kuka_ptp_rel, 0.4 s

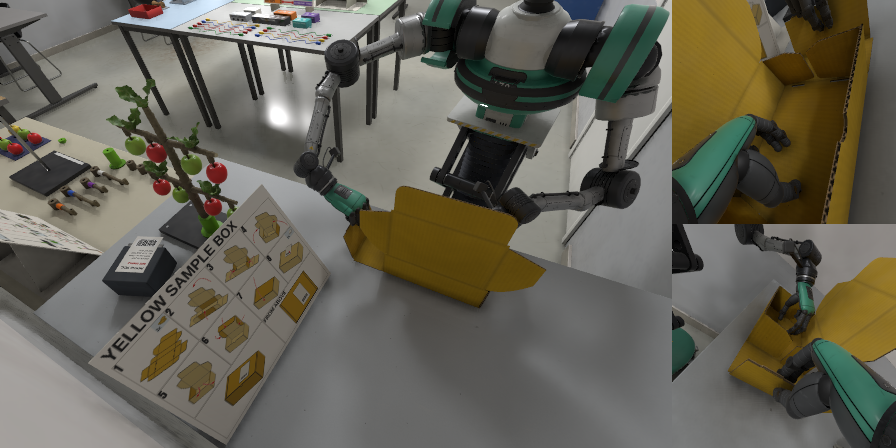R joints 85 44 -104 66 -31 64 81, 524 -162 832, -5 26 -96, -10 96 26, 0, tips 15 38 123, 23 49 124, 6 50 124, -10 41 58, -21 40 53. L joints 20 24 -26 108 30 -71 -3, 488 94 798, 1 0 -100, -82 58 -1, 48, tips 15 -15 124, 24 -78 126, 6 -79 126, -9 -40 66, -21 -39 60. Torso joints 253. Base. Camera 1005 168 1497, -49 -44 -75, -61 79 -6

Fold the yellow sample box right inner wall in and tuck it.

R: PTP_REL {A1 1.18, A2 0.33, A3 -0.63, A4 1.69, A5 -1.11, A6 -0.97, A7 1.49}
R: SET_ring({ring_x 0.1, ring_y 1.0, ring_z -0.8})
R: SET_little({little_x -0.5, little_y 1.4, little_z -1.1})
L: GRIP(50.0)
L: SET_thumb({thumb_x 0.6, thumb_y 0.5, thumb_z 0.8})
L: SET_middle({middle_x 0.5, middle_y 0.9, middle_z -0.2})
